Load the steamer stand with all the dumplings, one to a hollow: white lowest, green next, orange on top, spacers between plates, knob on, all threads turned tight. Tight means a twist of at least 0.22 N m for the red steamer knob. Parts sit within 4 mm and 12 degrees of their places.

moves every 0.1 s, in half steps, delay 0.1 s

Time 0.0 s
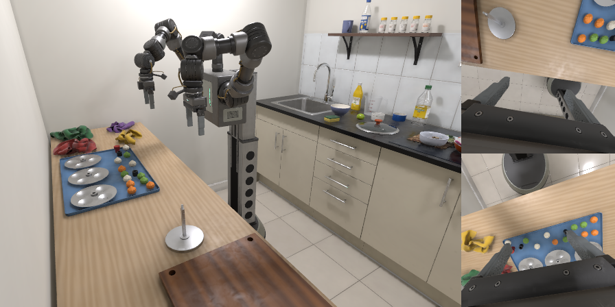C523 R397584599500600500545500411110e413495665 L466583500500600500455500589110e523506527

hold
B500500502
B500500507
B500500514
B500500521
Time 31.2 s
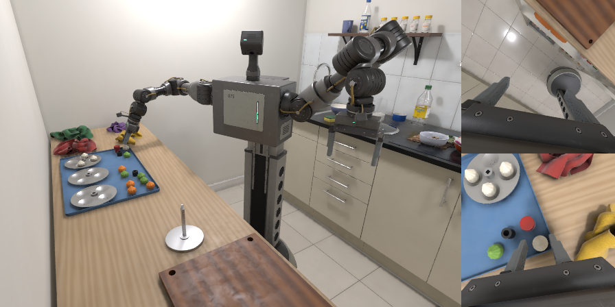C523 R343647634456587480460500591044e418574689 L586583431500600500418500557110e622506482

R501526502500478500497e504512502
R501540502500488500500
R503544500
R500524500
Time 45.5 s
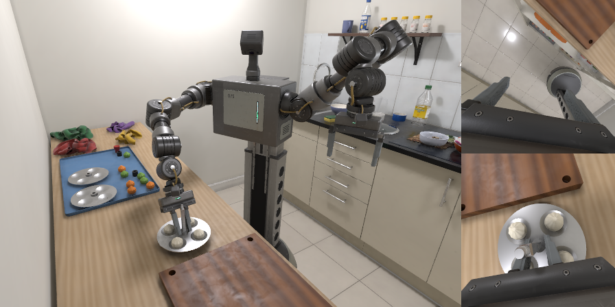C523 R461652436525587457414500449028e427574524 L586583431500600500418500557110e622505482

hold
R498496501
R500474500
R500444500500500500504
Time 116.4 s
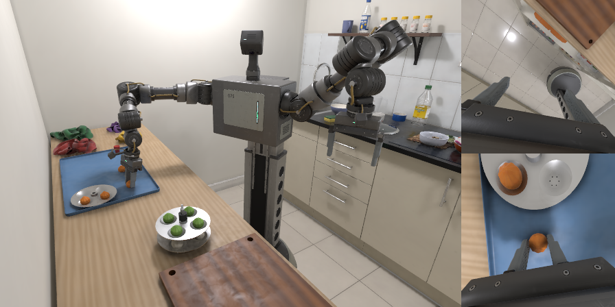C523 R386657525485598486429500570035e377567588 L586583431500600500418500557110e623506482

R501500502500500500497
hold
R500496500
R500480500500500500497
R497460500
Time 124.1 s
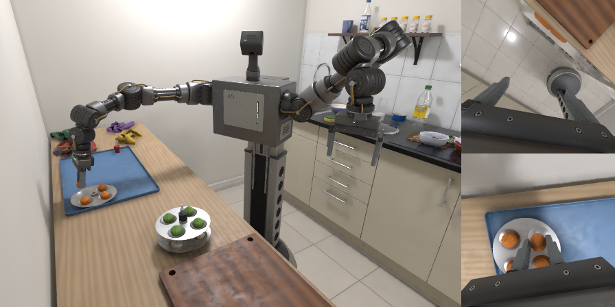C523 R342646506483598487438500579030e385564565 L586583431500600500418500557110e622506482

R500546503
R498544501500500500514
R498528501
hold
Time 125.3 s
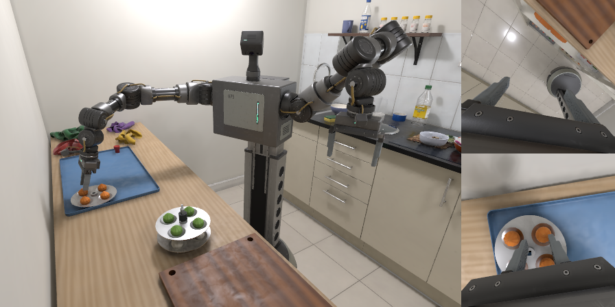C523 R348647504470593480443499582038e381564575 L586583431500600500418500557110e622506482

R537500488484510521500
R528500490487508516500
R515502496494504508500
hold
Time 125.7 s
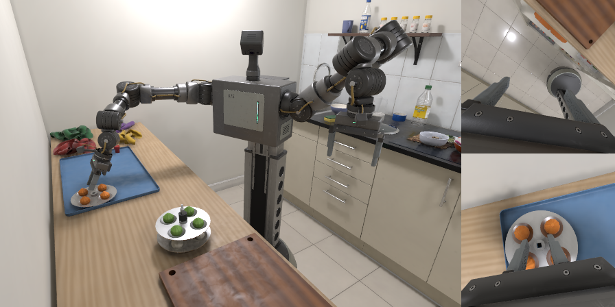C523 R354647502458587474448500586038e380565577 L586583431500600500418500557110e623506482

R500500500500500500497
R500500500500500500497
R500500500500500500497
hold
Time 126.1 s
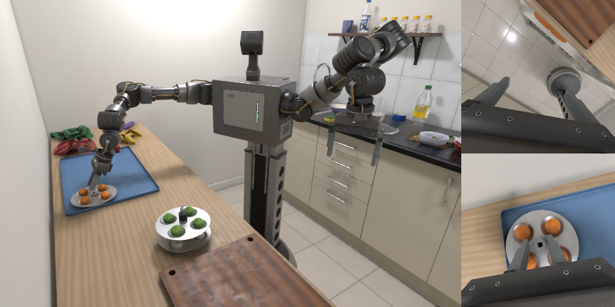C523 R354647502457587474448500586035e380565578 L586583431500600500418500557110e623506482

hold
hold
R501518502
R501534502
R501542502
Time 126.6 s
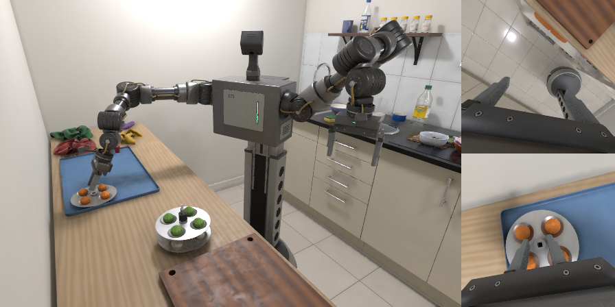C523 R354648502457587474449500586035e380566577 L586583431500600500418500557110e623506482

R500536500
R502522499
hold
hold
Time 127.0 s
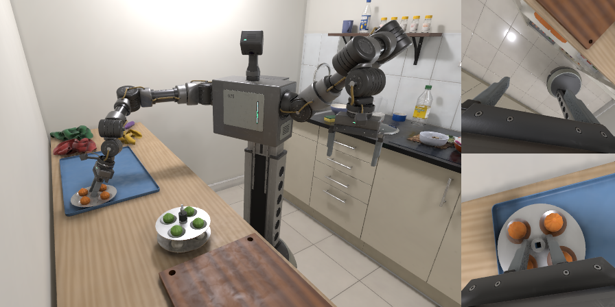C523 R354655502457587474449500586035e380570577 L586583431500600500418500557110e623506482

R500502500500500500495
hold
hold
R500502500500500500495
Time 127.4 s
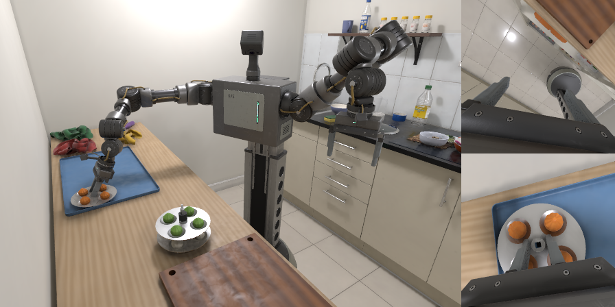C523 R354655502457587474449500586030e380570577 L586583431500600500418500557110e623506482

hold
R500502500500500500495
hold
R498502501500500500495
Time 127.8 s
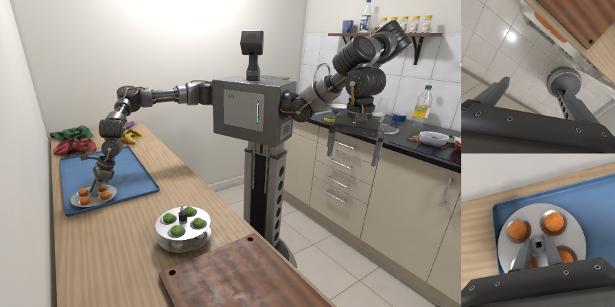C523 R354655502457586474448500586026e380570576 L586583431500600500418500557110e623506482

R500500500
R500490500
R500474500
R502448499
R507428496500498500500
R527424483500488500500
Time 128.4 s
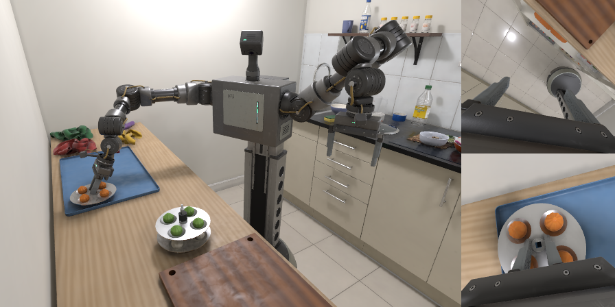C523 R354650502457587474448500586026e380567577 L585583431500600500418500557110e622506482

R550434469500478500500
R565452456501472502500
R571462454500470500500e512470477
R574464451500470500500
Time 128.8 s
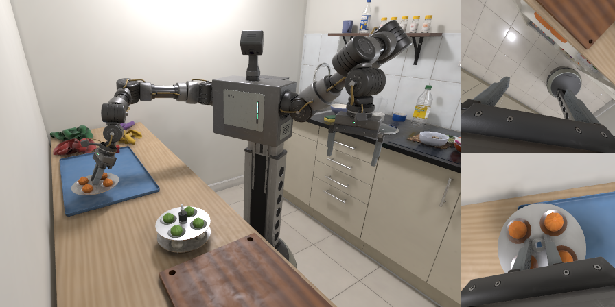C523 R362637497461587469438500578026e381560576 L586583431500600500418500557110e622506482

R574464454500470500500
R574466454500470500500
R572466453500468500500
R572464453499468498500
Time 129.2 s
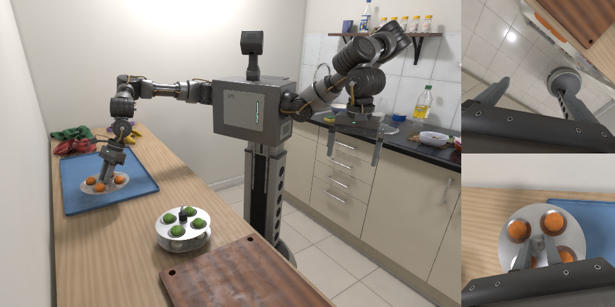C523 R378631487468587462422499563026e384555570 L586583431500600500418500557110e622506482

R574464454499468498500
R575466456500470500500
R575470456500470500500
R574472454500470500500
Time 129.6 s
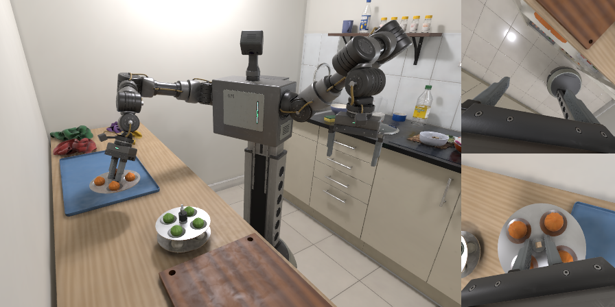C523 R393624477478587455410500544026e388552564 L586583431500600500418500557110e622506482

R572474455500470500500e526482465
R572480455498470501500e527484464
R575482456497468500500e529488463
R573488457500468500500
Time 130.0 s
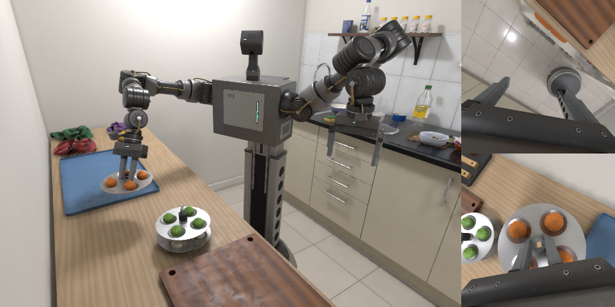C523 R408619467488587452403500523026e393549556 L586583431500600500418500557110e623506482

R573490457500470500500
R573494457500470500500
R573496457499470498500
R573496457499470498500
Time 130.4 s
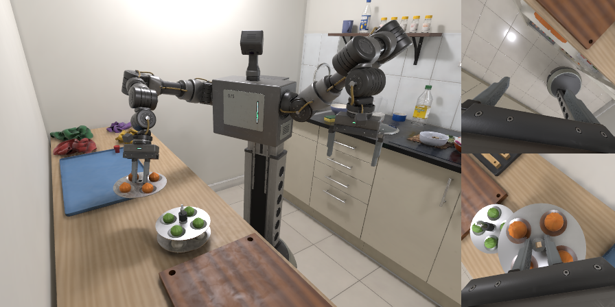C523 R423617458499587450400500501026e400548548 L586583431500600500418500557110e623506482

R573498457500468500500
R575496458500468500500
R573498460500470500500
R573496457497470500500
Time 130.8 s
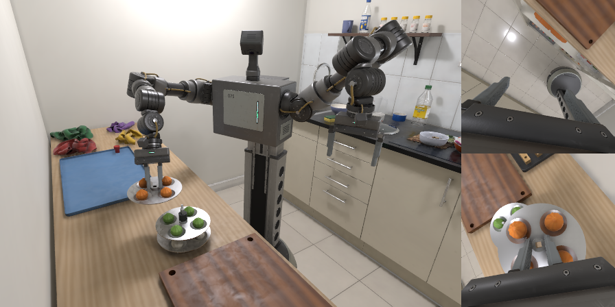C523 R438617449511587452402500478026e409549539 L586583431500600500418500557110e623506482

R572498458497470500500
R569496461500472500500
R563498466500474500500
R546496474500480500500
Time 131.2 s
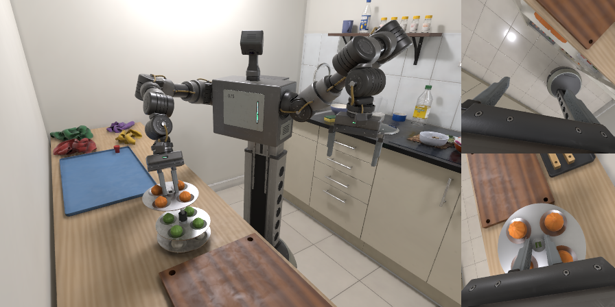C523 R454617440521587455409500458026e420550530 L586583431500600500418500557110e623506482

R528498484500488500500
R512496493
R503498500497498500500
hold
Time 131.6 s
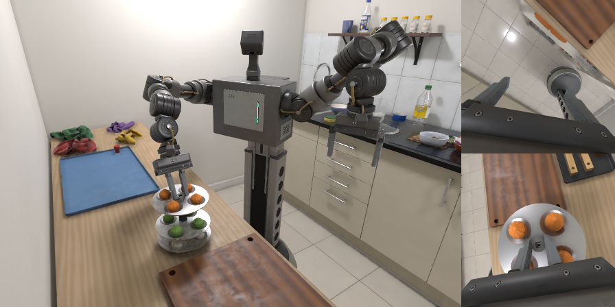C523 R461617435526587458414500449026e428550526 L586583431500600500418500557110e623506482

hold
R501500504
R502504506
R502512506
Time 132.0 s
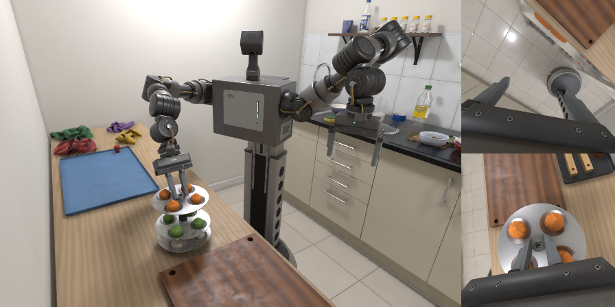C523 R461617436526586457414500448026e427550526 L586583431500600500418500557110e623506482

R501520504
R500528503
R500534500
R500534500
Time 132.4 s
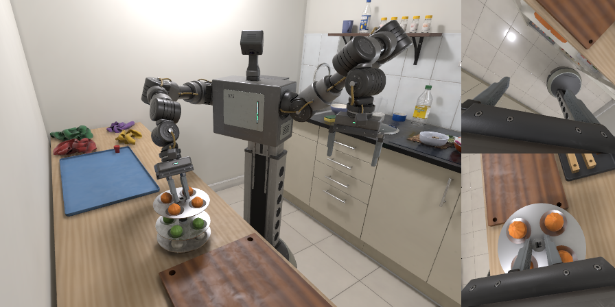C523 R461622437526586457414500448026e426553526 L586583431500600500418500557110e623506482

R500530500
R498520501
R500514503500500500510
R501506502
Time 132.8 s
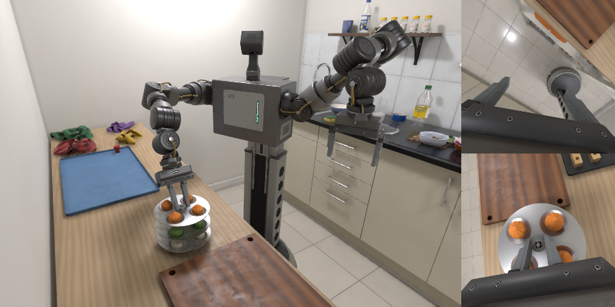C523 R461628436526586457414500448026e426557526 L586583431500600500418500557110e623506482

hold
hold
hold
hold
R498496501 L500496500
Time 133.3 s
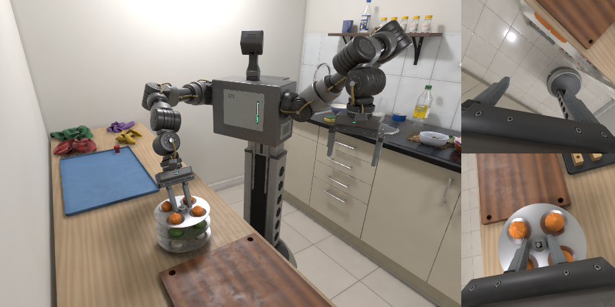C523 R461629436526586457414500448036e426558526 L586583431500600500418500557110e623506482

R498484501e504478499 L500482500e500482500
R500466500e504460499 L500464500e500464500
R500450500e504450499 L498450501e498452501
R500446503e503450500 L500446503e497452503
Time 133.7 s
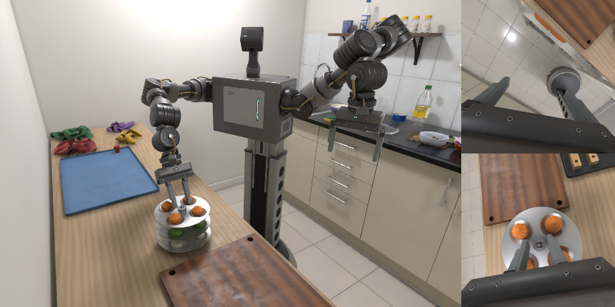C523 R461624436526586457414500448036e426553526 L586578431500600500418500557110e622502482

R498450501e502452499 L500448503e497454503
R498456501e502458499 L500454500e498456501
R500462500e502462499 L500462500e502460499
R500472500e502468499 L500474500e505466493
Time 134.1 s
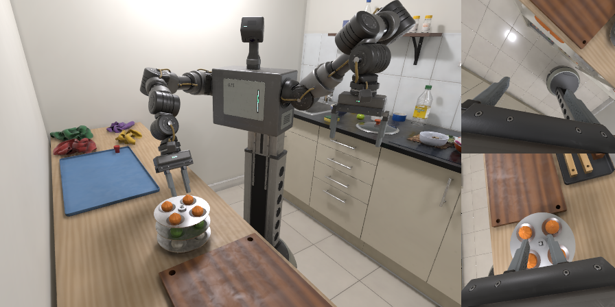C523 R461614436526587457414500448036e426543526 L586568431500600500418500557110e622492483

hold
hold
hold
hold
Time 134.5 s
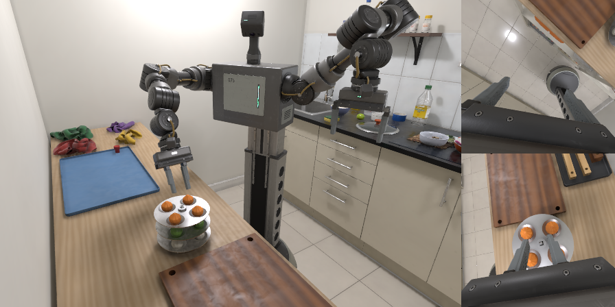C523 R461612437526587457414500448036e426540526 L586566431500600500418500557110e623488482

hold
R485498523503500500500
R467498548504500502500
R449498574505500503500
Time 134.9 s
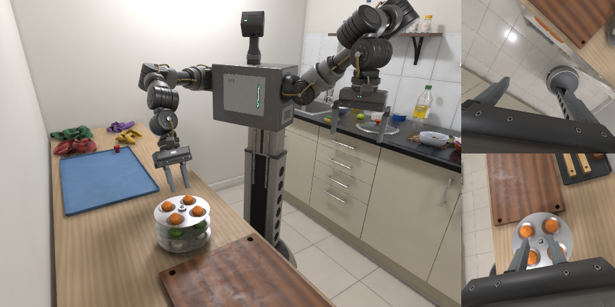C523 R459612439525587458414500448036e425539526 L586566431500600500418500557110e623488482

R439500590505500503500
R435500596505500503500
R434502599508500504500
R437504597508500504500
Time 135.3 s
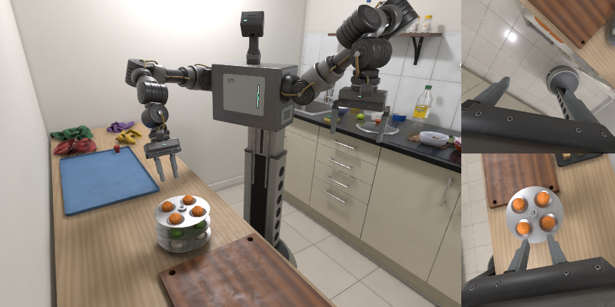C523 R447612457523589461414499449036e408536538 L586566431500600500418500557110e623488482

R436508595508500504500 L502500499
R435510596508500504500
R435514596508500504500
R435516596508500504500
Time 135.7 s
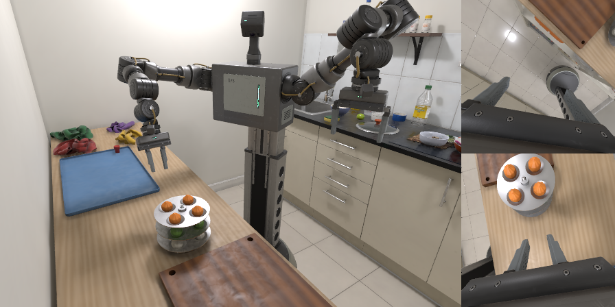C523 R434613477520592466414500449036e395535553 L586566431500600500418500557110e623488482

R435518596508500504500e453496581
R436520595507500505500e457498583
R438522594507500505503e461502582
R436522595508500504500e466506584
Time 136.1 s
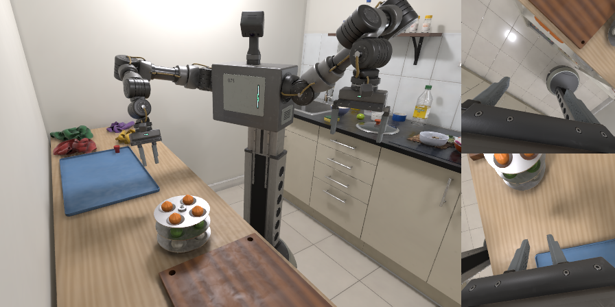C523 R421617497517594469414499449036e385535570 L586566431500600500418500557110e623488482

R436520595508500504500e470506585
R436520595508500504500e474506587
R436520595508500504500
R437522597508500504500
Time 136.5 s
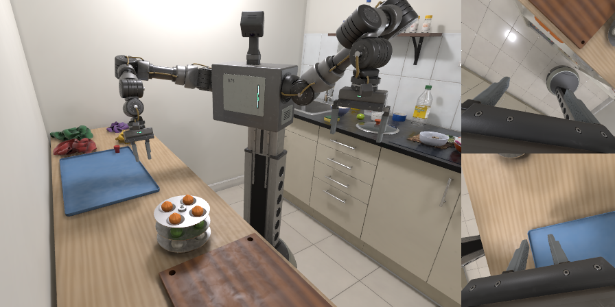C523 R406622519515596475414500449039e377537592 L586566431500600500418500557110e623488482

R438522594507500505500
R436522595507500505500
R436522595508500504500
R436520595507500502500e501510582
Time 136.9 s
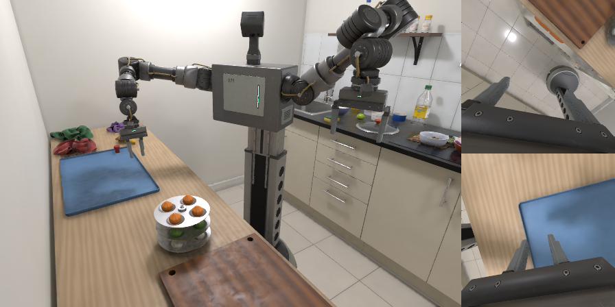C523 R394626537512597479414500449039e375539606 L586566431500600500418500557110e623488482

R438520594505500503500
R436520595507500505500
R436522595508500506503
R435520594507500505500
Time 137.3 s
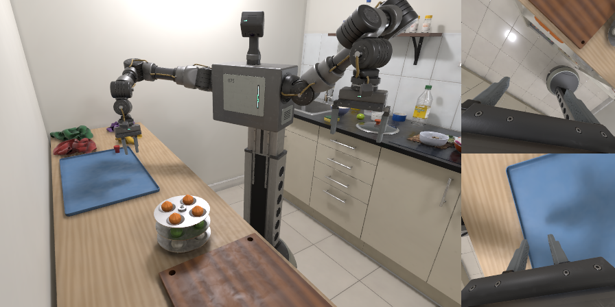C523 R381631557510598483414500449039e376542624 L586566431500600500418500557110e622488482

R436520592508500504500
R438520594508502504500
R438522594507502505500
R436522595507500505500
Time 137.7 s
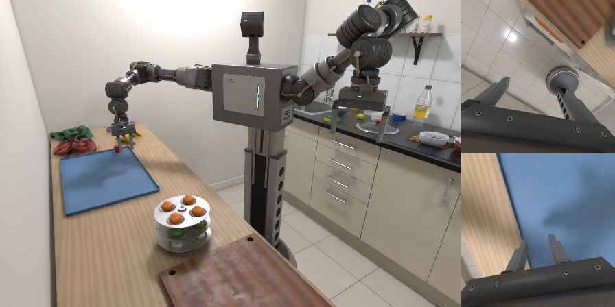C523 R368635576507599488414500449042e379547638 L586566431500600500418500557110e623488482

R436522595507500505500
R436520595508500504500
R436520595508500504500
R436520595507500505500
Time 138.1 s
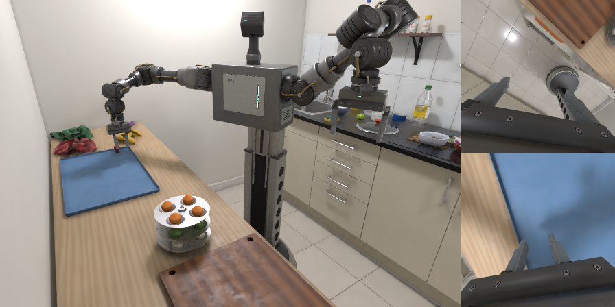C523 R355639596505600493414501449042e383551648 L586566431500600500418500557110e623488482

R438522594508500506500
R436520592508500506500
R437518589507500505503
R446516576505502503500
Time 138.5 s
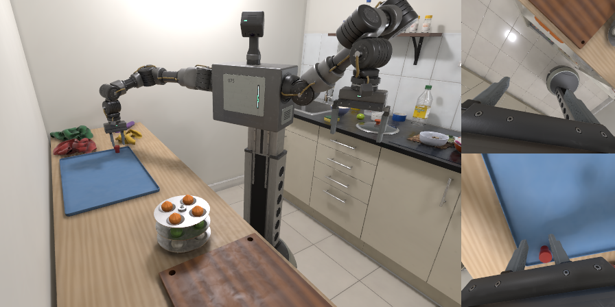C523 R340644618502600498414500449044e385553652 L586566431500600500418500557110e623488482

R458514559505500503500
R476506531
hold
R500498500
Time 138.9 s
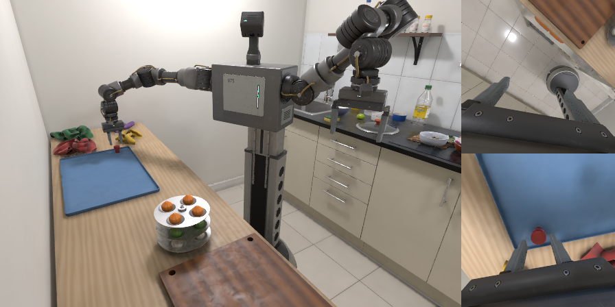C523 R334646626501600500414501449045e385554651 L586566431500600500418500557110e623488482

hold
R500500500
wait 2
R500516500500500500497
R500530500500500500496
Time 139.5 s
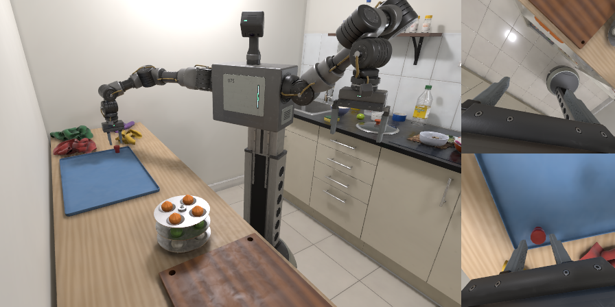C523 R334646626500600500414500449045e385554651 L586566431500600500418500557110e623488482

R500538500
R499534498
R500522500
hold
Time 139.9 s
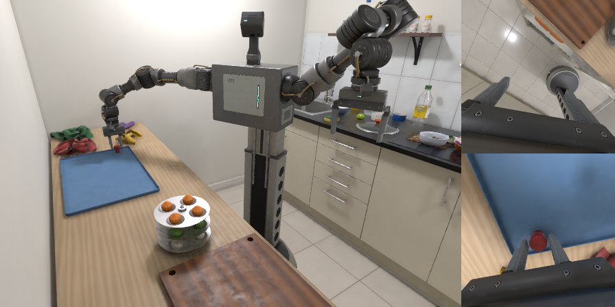C523 R334653626500600500414501449041e383555649 L586566431500600500418500557110e623488482

hold
R500498500500500500460
hold
hold
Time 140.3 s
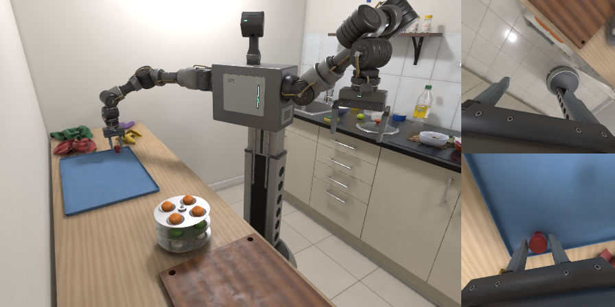C523 R334654626500600500414500449041e383555649 L586566431500600500418500557110e623488482

hold
R500496500
R500472500
R503446495
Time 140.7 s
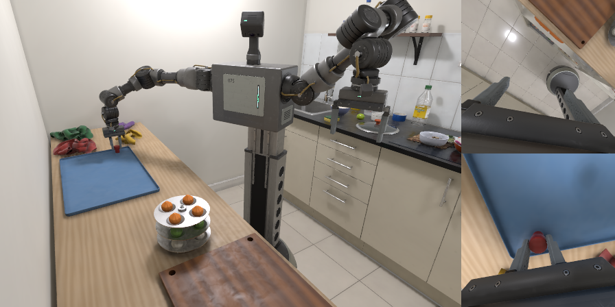C523 R334654626501600500414501449032e383555649 L586566431500600500418500557110e623488482

R515432472500494500500
R529434444500486500500
R540450417500478500500
R547468401500474500500
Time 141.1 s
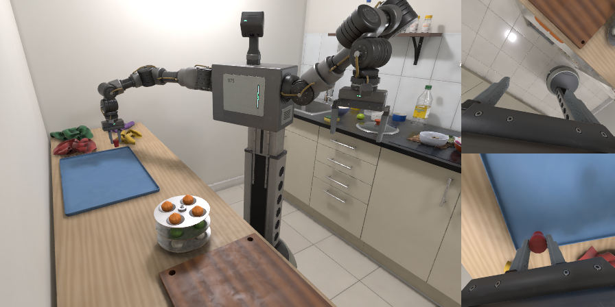C523 R337641621500600500416500446032e385553652 L586566432500600500418500557110e622488482

R551478395502472499500
R552480397502472499500
R552480397499472498500e482478447
R552480397499472498500
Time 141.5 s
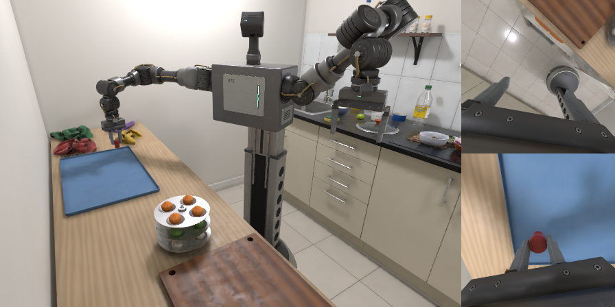C523 R347636600499600501428500430032e382551645 L586566431500600500418500557110e622488482

R552478394499472498500
R553480395499474498500e481470424
R551480395499474498500e485464419
R551480395500472500500
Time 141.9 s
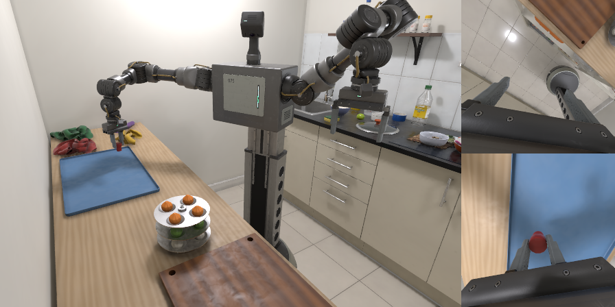C523 R358631578500600501443500418032e378545632 L586566431500600500418500557110e623488482

R552480397500472500500
R552478397499472498500e497466406
R550478398499472498500e503462401
R551478395500472500500e508468400
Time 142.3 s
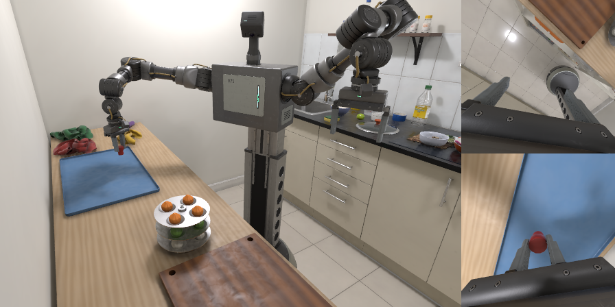C523 R368627556500600501461501408032e376539613 L586566431500600500418500557110e622488482

R553480395500472500500e513476398
R552480397500474500500e519478404
R551480395499474498500e524480404
R552480397499472498500
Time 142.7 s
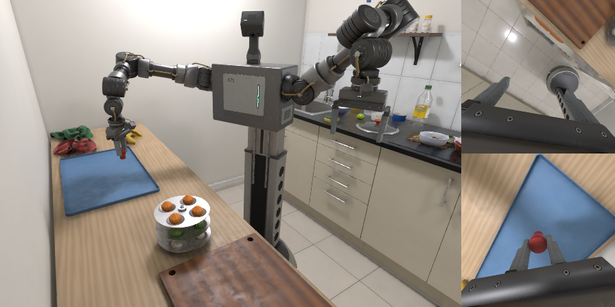C523 R380623532500600501482501402032e380532586 L586566431500600500418500557110e623488482

R550478398498472501500
R552478397498472501500e549474399
R552478394500472500500e559468399
R551478395500472500500e564476402
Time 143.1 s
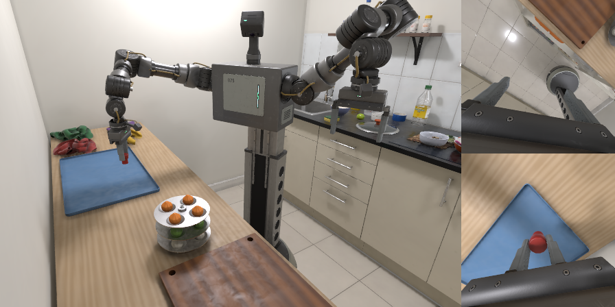C523 R390619513500600500500500400032e386529570 L586566431500600500418500557110e623488482

R552478397500472500500e568488404
R550482401500474500500e572494411
R543484414497478500500
R531486435497482500500
